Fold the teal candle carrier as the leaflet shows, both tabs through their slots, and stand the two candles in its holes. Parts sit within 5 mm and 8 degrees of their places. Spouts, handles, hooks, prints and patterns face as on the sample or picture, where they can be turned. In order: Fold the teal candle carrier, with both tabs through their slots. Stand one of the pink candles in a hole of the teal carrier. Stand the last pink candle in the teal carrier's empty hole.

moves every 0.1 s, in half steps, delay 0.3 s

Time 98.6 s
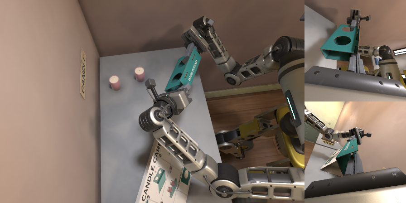C562 R526678392465486407434433535001e588733408 L523674359555539574572433483001e546685282

L500502500498498494500
hold
hold
hold
R500500500501500502514
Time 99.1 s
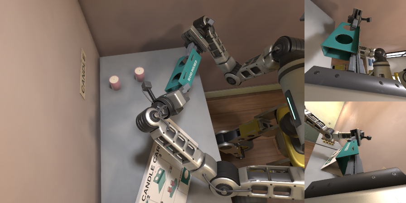C562 R526678392465486408434434535001e588733408 L523674359558536573564424487001e546685283

hold
hold
hold
R502500506
R507502518
R515506540e520496530
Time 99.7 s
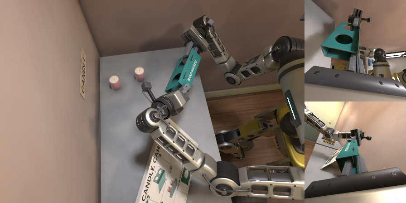C562 R526678392465486407434433535015e588732409 L523674359558536573563424488001e546685283

R524510563e538492555
R521514569499504496540e542490556
R505516556501508489540e529490541
R487516537503512482540
R473520527502518475517
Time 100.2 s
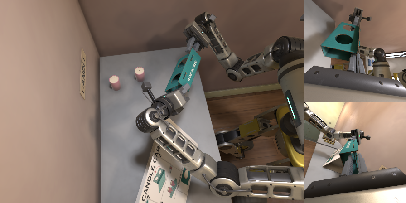C562 R529679401465486407434433535015e592731415 L523674359558536573563423488001e546685283

R465522521504522471500
R462520516506524469500
R459520513506524469500
R461522512504524468500
R459522510503524469500
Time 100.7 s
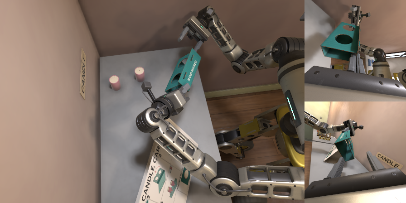C562 R525685411451496413428445543068e598729423 L523674359558536573563423488001e546685283

R459520510504522471500
R461522509506522469500
R461522509506524469500
R461524509505524472500e489486515
R460524508505524472500
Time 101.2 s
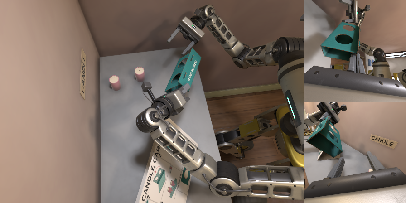C562 R514690415435517426426465557068e600726429 L523674359558536573563423488001e546685283

R460526508504526471500
R461526509505526472500
R461528509507524471500 L500508510498498504500
R460528508507524471500 L502524524496496511500
R460530508505526472500 L505544543495490519500
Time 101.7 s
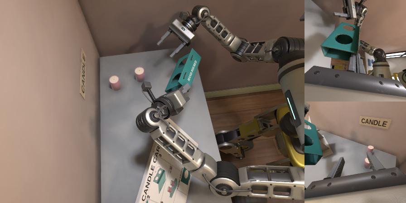C562 R503697417428540444433483573068e596721434 L523674359558536573563424488001e546685283

R460532508505526472500e459480500 L506562557493486526500
R460536508505526472500e452480493 L505572566492484530500
R455540506505526472500e451480488 L504574570493482532500
R453550503507524474500e451484481 L502576568496480532500
R453564500506520476500 L498576567498478533500
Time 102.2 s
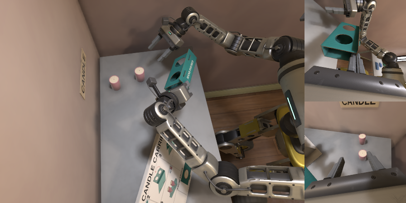C562 R492705419431563464449494586068e587714438 L524683368547546575574433495001e547689284

R459560498504514483500 L493574563500478531500e521542513
R475542498501508492500 L492574559503478532500e526546515
R487524497 L488572554507478530500
R496510498 L483568548511478529500
R499502498501500502500 L479568544516480528500
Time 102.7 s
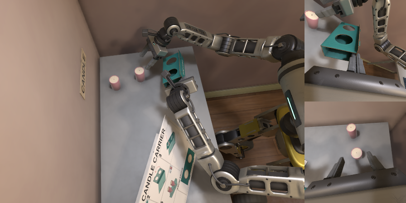C562 R479720420442579480467499594068e575711432 L523704386516559579590458513001e551699287

L478568539517480530500
L477572535516480528500
L477578532515480527500
L482580523512482524500
L492576509507486518500
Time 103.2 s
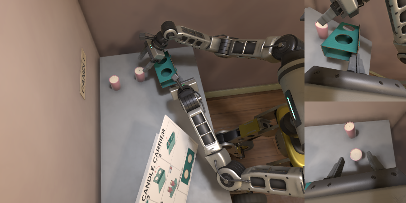C562 R478723419442580481468499595068e574711431 L519723400484550585594482528001e560711290

L496564501502492509500
L496546498500496503500
L499528498
L500516500
hold
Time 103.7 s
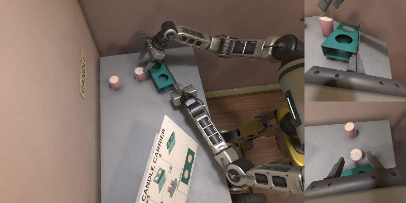C562 R478723419442579481468499595068e574711431 L516743405464537586592497540001e571721295

L499504498
hold
hold
L499504498498500501512
hold
hold
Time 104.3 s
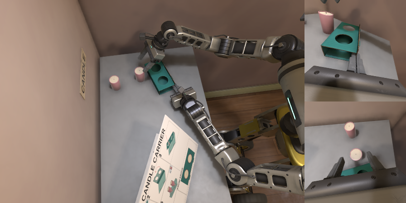C562 R478723419442579481468499595068e574711431 L516747405463536586591497541001e571721295

L500500500
L505494488
L515484464
L524472441
L531460425499502498500
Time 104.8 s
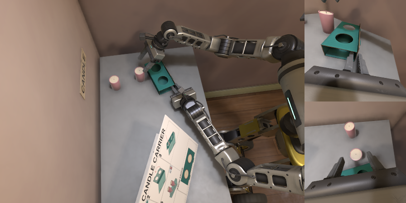C562 R478723419442579481468499595068e574711431 L516747405463537585591498541012e571721295

L531454425499504498500
L526456437499504498500
L516466460
L507484484
hold
